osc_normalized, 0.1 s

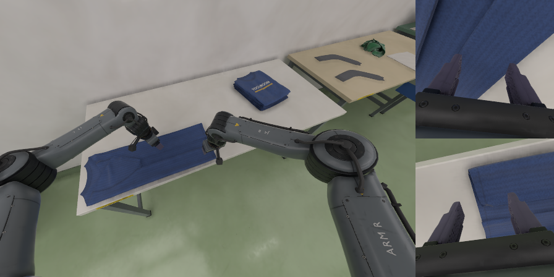R 572 22 880, 23 12 -97, -47 88 0, 69. L 589 326 866, 19 -2 -98, 61 79 10, 69. Base. Head 6 57. Camera 229 7 1517, 54 5 -84, 10 -100 0

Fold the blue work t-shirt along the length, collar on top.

[-0.001, 0.001, -0.006, 0.006, 0.001, 0.001, -0.42, 0.054, -0.072, -0.001, -0.010, -0.025, 0.100, -0.42, 0.000, 0.000, 0.000, 0.000, 0.000]
